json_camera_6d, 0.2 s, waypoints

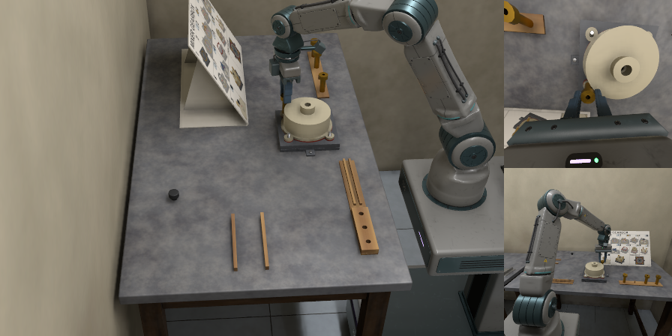R 92 -199 1859, 0 75 66, 21 64 -74, 25. Base. Camera 1161, 0 -75 -66
{"arm": {"position": [0.092, -0.199, 1.859], "rotation": [0.977, -0.142, 0.160, 0.214, 0.642, -0.737], "gripper": 0.025}, "base": [0.000, 0.000, 0.000]}

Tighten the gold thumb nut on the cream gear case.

{"arm": {"position": [0.092, -0.199, 1.858], "rotation": [0.979, -0.136, 0.153, 0.205, 0.643, -0.738], "gripper": 0.044}, "base": [0.000, 0.000, 0.000]}
